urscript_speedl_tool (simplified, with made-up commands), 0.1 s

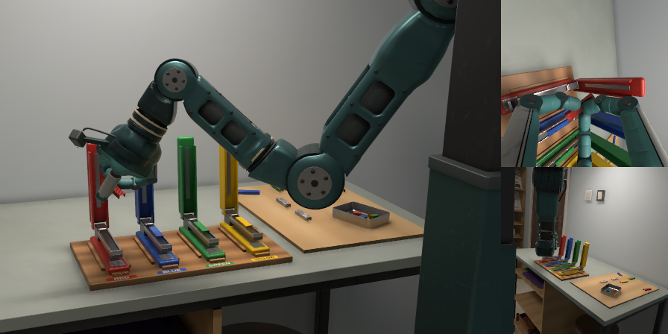R -232 337 1146, -43 70 57, 32 -47 82, 7, tips 0 -15 137, 4 3 135, -14 8 137. Base. Camera 473, 1 25 97, 100 -3 0

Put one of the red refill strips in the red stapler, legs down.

speedl(in_tool([-0.064, -0.087, 0.092, 0.35, -0.76, 1.00]), a=5)
rq_move(246)
set_thumb([0.000, 0.000, 0.000])
set_index([0.000, 0.000, 0.000])
set_middle([0.000, 0.000, 0.000])
set_base([0.000, 0.000, 0.00])
